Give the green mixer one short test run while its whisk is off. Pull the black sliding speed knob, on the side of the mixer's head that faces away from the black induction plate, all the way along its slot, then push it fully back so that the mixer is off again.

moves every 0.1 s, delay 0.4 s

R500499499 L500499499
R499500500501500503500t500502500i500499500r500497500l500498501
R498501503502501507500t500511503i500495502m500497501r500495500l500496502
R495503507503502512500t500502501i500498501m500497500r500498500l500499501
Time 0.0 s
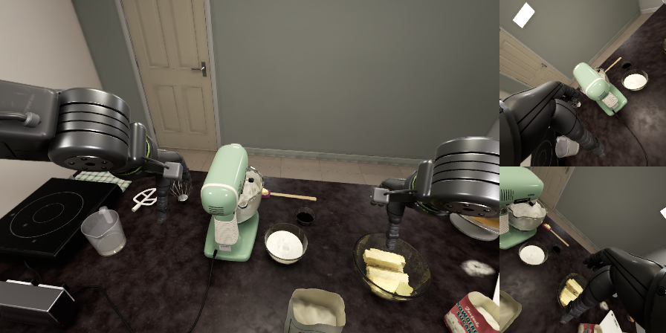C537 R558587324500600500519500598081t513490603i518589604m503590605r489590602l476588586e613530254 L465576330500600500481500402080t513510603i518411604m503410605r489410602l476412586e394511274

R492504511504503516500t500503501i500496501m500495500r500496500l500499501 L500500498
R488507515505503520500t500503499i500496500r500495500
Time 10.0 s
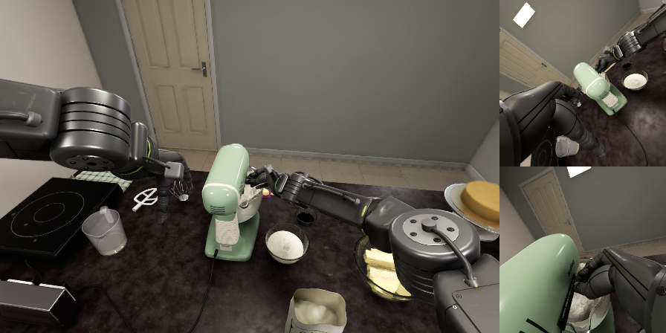C536 R498619394419552528532500595000t512530605i517541604m504541603r490540603l477541592e559573297 L465576330500600500481500402080t513510603i518411604m503410605r489410602l476412586e396510274

R508493493t500501500i500500499m500501500r500502500l500502500
R513490491t500496499i500506499m500508500r500509500l500508500
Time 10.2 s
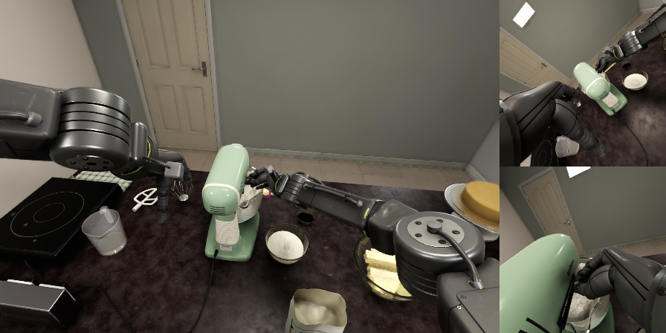C537 R499620393419552528533500594000t513529605i518542604m504541603r490540603l477541592e560574296 L465576330500600500481500402080t513510603i518411604m503410605r489410602l476412586e396510274

R522485489t500489499i500514499m500517501r500518500l500518500 L501499498
R533478486t500483498i500520498m500521499r500522501l500518500
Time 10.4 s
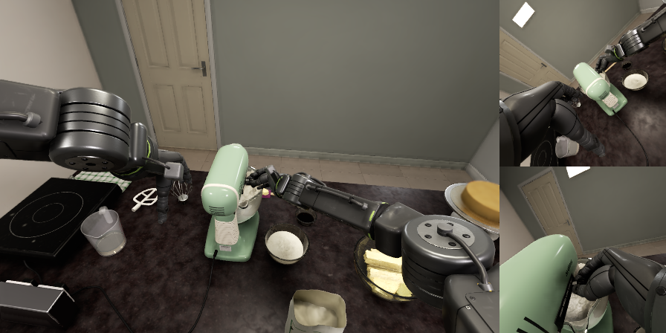C537 R499619392419552528533500594004t513527605i518544605m504542603r490541602l477543592e562575295 L465576329500600500481500402080t513510603i518411604m503410605r489410602l476412586e395510273

R540474483t500482499i499522500m500522500r500521500l500521500
R541474484t500483500i500519500m500519500r500520499l499518499
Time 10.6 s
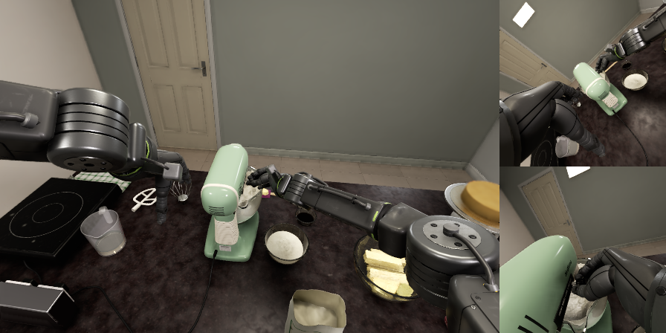C537 R500618392419552528533500595007t513526605i518547605m504545604r490542602l477543592e563575295 L465576329500600500481500402080t513510603i518411604m503410605r489410602l476412586e395510273

R537476485t500484501i500516501m500517501r500516500l500517498
R527482488t500484500i500515501m500516501r500519499l501515495
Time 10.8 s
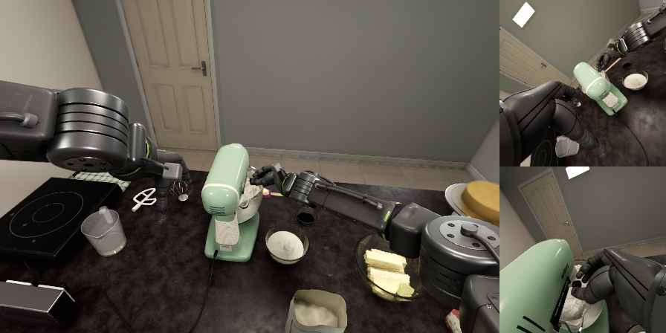C537 R504616390419552528533500594021t513521604i518554604m503555604r490553603l477554592e568574294 L465576329500600500481500402080t513510603i518411604m503410605r489410602l476412586e395510273

Rt500487499i500512500m500513501r500513500l501511495
Ri500507499m500508500r500509499l500509496
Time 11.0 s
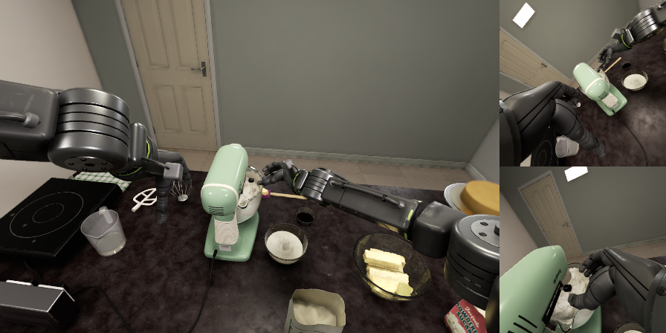C537 R510611389419551528533500594047t513509604i518569604m503569604r490566603l477566593e575572293 L465576329500600500481500402080t513510603i518411604m503410605r489410602l476412586e395510274

Rr500505500
Rl500502499
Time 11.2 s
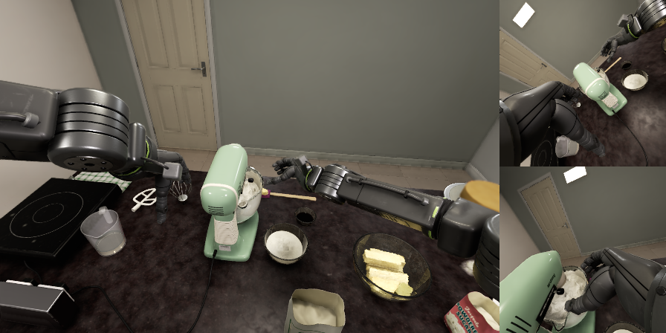C537 R516608386419551528533500594067t512499605i518579605m503579605r490577603l476577591e581568291 L465576330500600500481500402080t513510603i518411604m503410605r489410602l476412586e394511274

Rr500502500l500501500
L501499498
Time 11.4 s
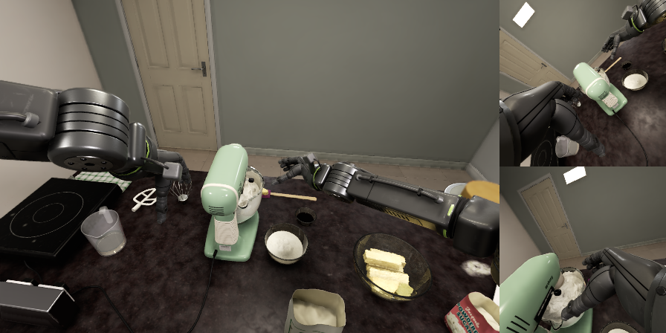C537 R519606385419551528533500594081t512491604i518588605m503588606r489586602l477584588e585566289 L465576330500600500481500402080t513510603i518411604m503410605r489410602l476412586e395511274

hold
hold
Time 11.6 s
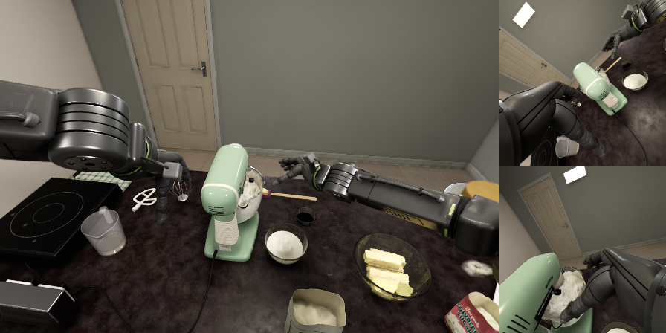C537 R519606385419552528533500595081t512489603i518589604m503589605r489589602l477588586e585566289 L465576330500600500481500402080t513510603i518411604m503410605r489410602l476412586e395511274

hold
hold
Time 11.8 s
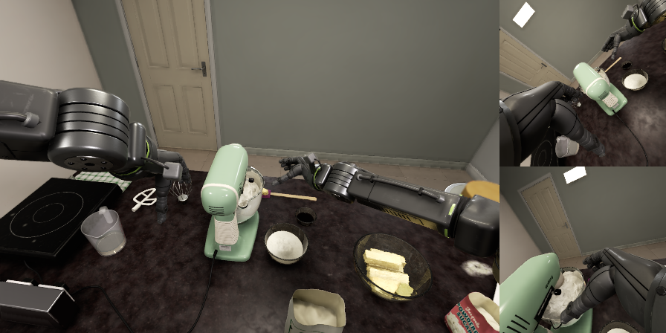C537 R519606385419552528533500595081t512489603i518589604m503590605r489590602l477588586e585566289 L465576330500600500481500402080t513510603i518411604m503410605r489410602l476412586e395510273

hold
hold
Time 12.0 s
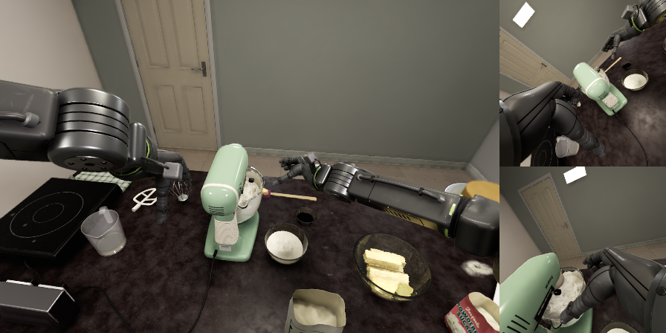C537 R519606385419552528533500595081t512489603i518589604m503590605r489590602l477587586e585566289 L465576329500600500481500402080t513510603i518411604m503410605r489410602l476412586e395510273

hold
hold
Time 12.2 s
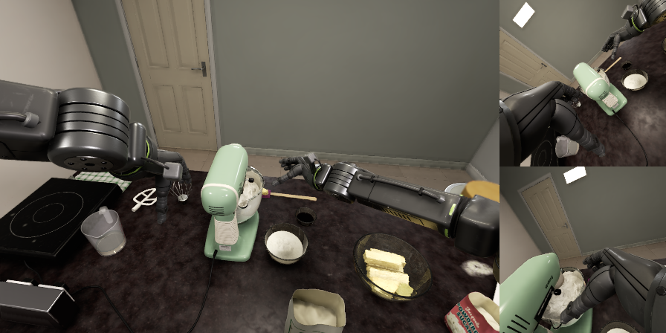C537 R519606385419551528533500595081t512489603i518589604m503590605r489590602l477587586e585566289 L465576329500600500481500402080t513510603i518411604m503410605r489410602l476412586e395510273

done
